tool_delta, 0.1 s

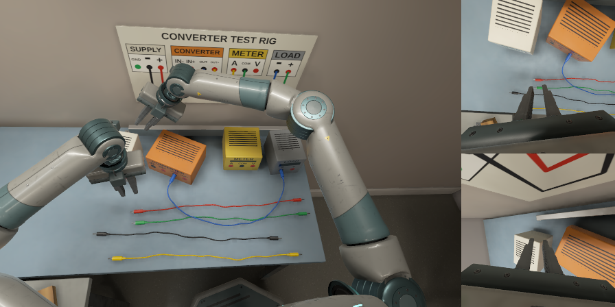R -208 766 555, -53 85 5, 83 53 -16, 23. L -213 770 321, 0 100 0, 96 0 27, 23. Base. Camera 931, 9 85 51, 99 -10 0

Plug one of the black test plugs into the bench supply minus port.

R500500499500500500500 L500500500 B497483547
